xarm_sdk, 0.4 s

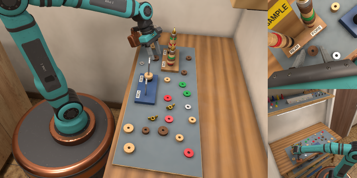R 499 219 40, 37 -21 -91, -50 -86 0, 50. Camera 496 -712 712, -8 70 -71, 99 12 0
arm.set_servo_cartesian([499.0, 218.7, 39.8, -179.8, -25.1, -30.2])
arm.set_gripper_position(389)

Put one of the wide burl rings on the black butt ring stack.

arm.set_servo_cartesian([499.0, 218.1, 29.6, -179.8, -25.1, -30.2])
